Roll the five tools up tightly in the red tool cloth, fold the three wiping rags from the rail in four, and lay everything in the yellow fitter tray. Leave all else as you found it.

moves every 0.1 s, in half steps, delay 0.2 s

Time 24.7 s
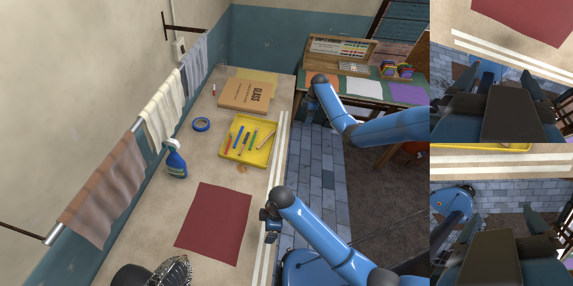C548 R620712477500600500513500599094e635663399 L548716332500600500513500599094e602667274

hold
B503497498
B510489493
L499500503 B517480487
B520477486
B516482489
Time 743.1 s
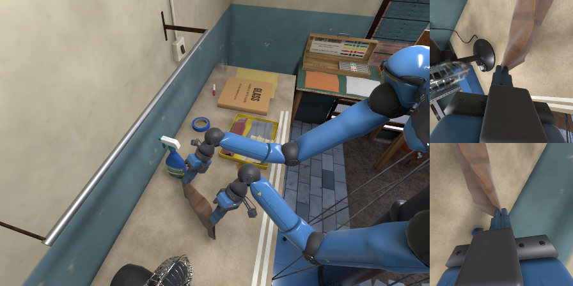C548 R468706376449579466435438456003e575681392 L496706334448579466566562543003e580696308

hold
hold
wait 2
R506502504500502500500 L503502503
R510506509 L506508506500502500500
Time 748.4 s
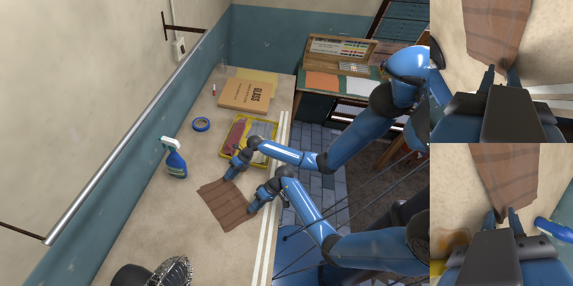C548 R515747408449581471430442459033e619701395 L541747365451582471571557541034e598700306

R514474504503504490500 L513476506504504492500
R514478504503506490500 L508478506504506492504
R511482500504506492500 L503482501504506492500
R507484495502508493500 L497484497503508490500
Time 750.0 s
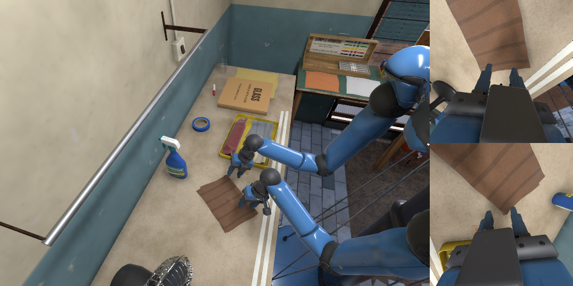C548 R520734403470595497405470503040e614700393 L529734362472596501596528498043e593700302

R501496485499528490500 L471496502501528491500
R502496487499526492500 L472496504499526492500
R504500486499526490500 L472500505499526492500
R504502486497526491500 L471502508499528492500
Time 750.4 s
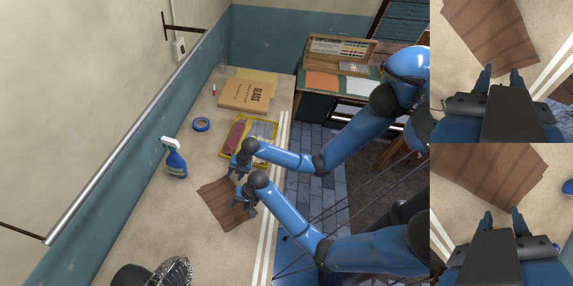C548 R521734399478597502405478524044e610700392 L522733362480598507595521477043e588699304

R503506484495526493500 L469506509497528492500
R505508483494530494500 L468508511497530492500
R505510483494532494500 L466510512497532492500
R504510482492530494500 L463510511495532493500
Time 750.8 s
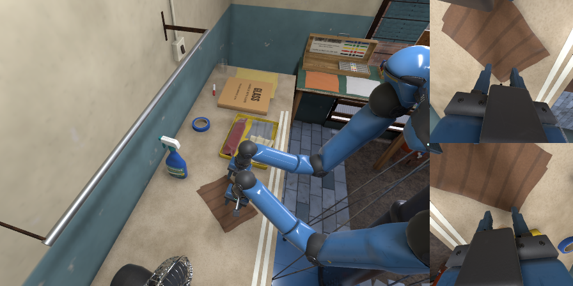C548 R521735396484599502412485545044e608699391 L515734364488599509589515456043e580696308

R504510482492530494500 L462512511495532493500
R504512482492532496500 L462514513495532493500
R504514482492530496500 L466514512495530493500
R505514483490528497500 L468512511495530493500
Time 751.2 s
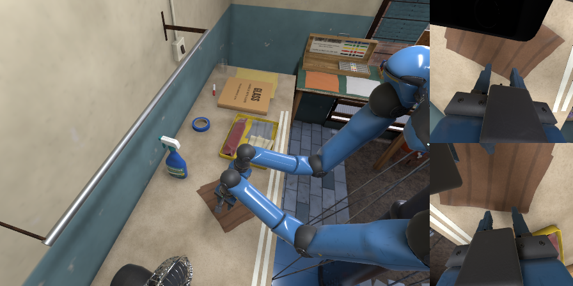C548 R522737392488599500425491565044e607699390 L507737367496600507575508435043e571691313

R505512483493526498500 L470512511496528495500
R506510485493524498500 L471512508499524496500
R504508488493520498500 L475510507499520496500
R503508490495516498500 L479508507497516497500
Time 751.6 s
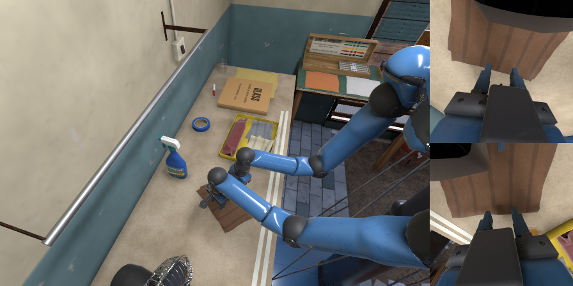C548 R523740388490599496440497580044e607699390 L500740369502600505560503420043e562685318

R502506493497512499500 L487506505497510499500
R501504496498506501500 L492504503500506500500
R501502497498502501500 L496502501500504500500
hold
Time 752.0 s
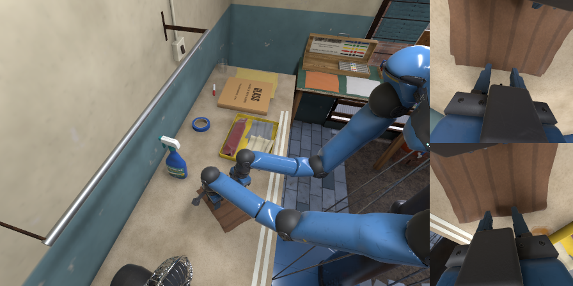C548 R523742387490599495447499585044e608699390 L497742370505600503553500415043e558681321

hold
hold
R500504500 L502504499
R501510502501500497500 L502510499
R501520502 L500520500
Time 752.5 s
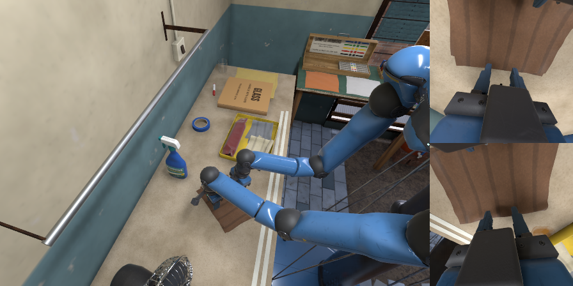C548 R524742387490599494448500585044e608699390 L496742370504600503552500415043e558680321

R498524501501500497500 L500526500
R498528501503502497500 L501526502
R498526501503502497500 L501526502
R498520501501500497500 L502520499499500503500
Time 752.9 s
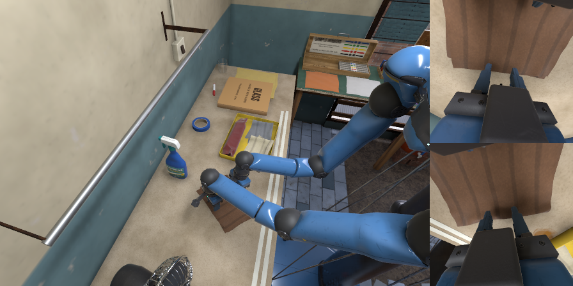C548 R523747387493600495448500585044e607699389 L496747370505600503552500415043e558680321

R498512501 L502514499
R501506502
L500500500
L500500500
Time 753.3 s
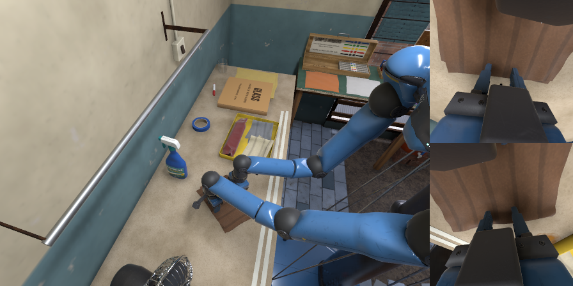C548 R523751387494600496448500585044e606698389 L497751371504600502552500415043e558680322

hold
hold
R499502498 L500502500
R499506498 L500504500
R500508500 L502504499
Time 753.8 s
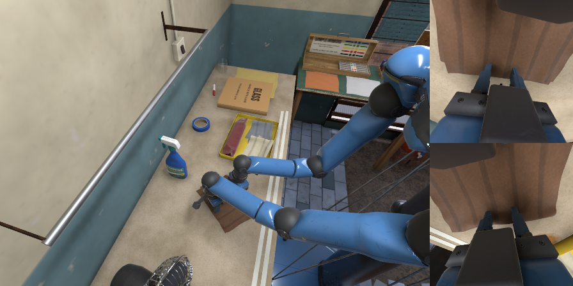C548 R523751387494600496448500585044e606698389 L497752371504600502552500415043e558680322

R500506500 L502504499
R500506500 L500504500
R500510500502500499495 L500504500500500500496
L500506500
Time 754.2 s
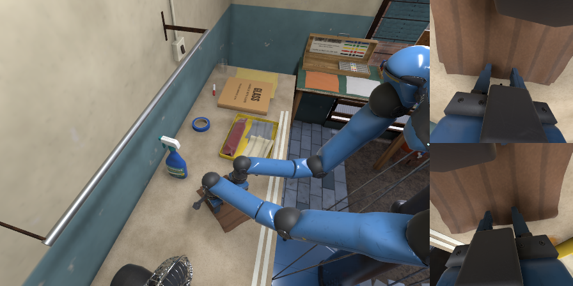C548 R523752387494600496448500585044e606698389 L497752371503600502552500415043e558680322

R500508500 L500506500
hold
L500508500
hold
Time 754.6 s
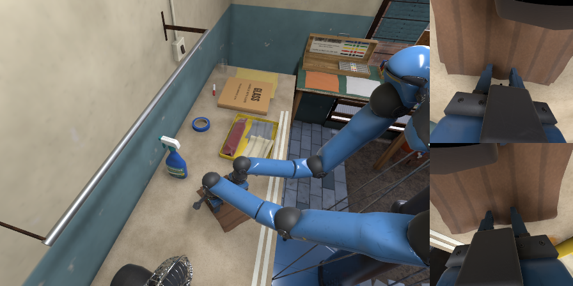C548 R523752387494600497448500585039e606698389 L497752371503600502552500415040e557680322

R500508500500500500495 L500506500499500498494
hold
R501510502
hold
R500508500500500500494 L500506500502500499496
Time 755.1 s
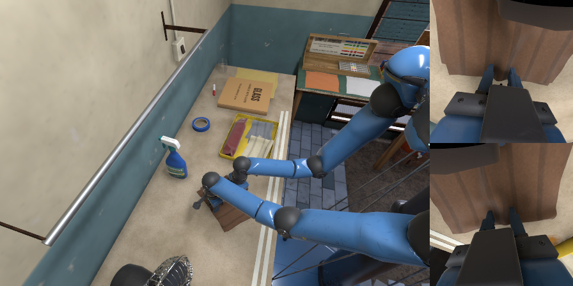C548 R523752387494600497448500585034e606698389 L497752371503600502552500415034e557679322

hold
R501510502500500500495 L500506500500500500494
hold
hold
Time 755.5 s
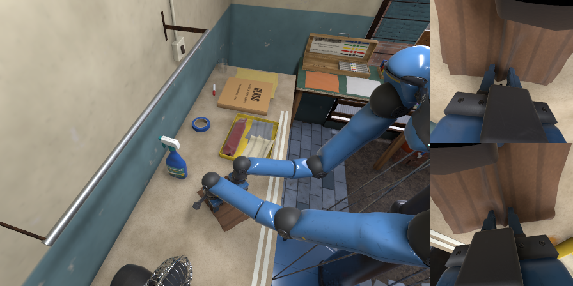C548 R523752387494600497448500585024e606698389 L497752371503600503552501415024e557680322

R503508501
R503508501500500500494 L500506500499500498495
R500510500
R500510500499500498495 L499506498500500500495
hold
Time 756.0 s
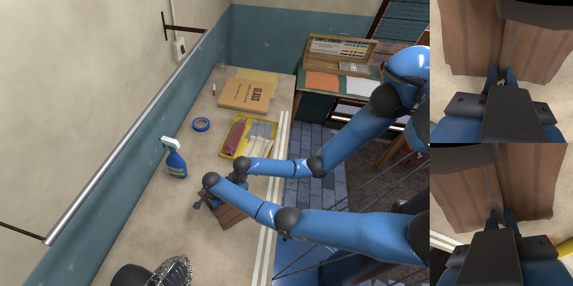C548 R523752387494600497448500586019e606698389 L497752371503600502552500415019e557679322

R503510501500500500494 L500508500499498498495
hold
R503508501500500500496 L499506498500500500496
hold
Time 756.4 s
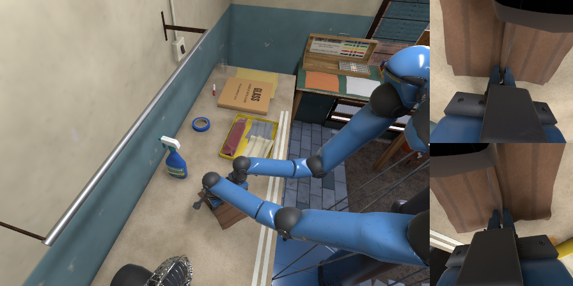C548 R523752387494600497448500586011e606698389 L497752371503600502553500415012e557679322

R503510501 L499508498499500498495
hold
hold
L499506498
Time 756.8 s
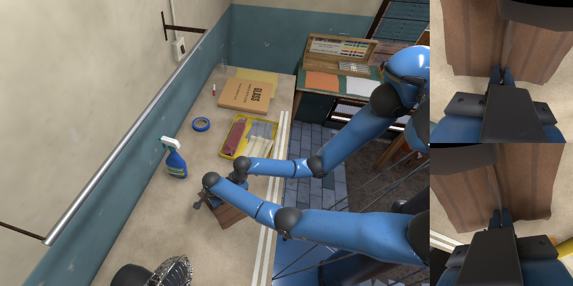C548 R523752387494600497448500586008e606698389 L497752371503600502553500415011e557679322

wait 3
R503508501
L500508500
R503510501
L501506497
hold
hold
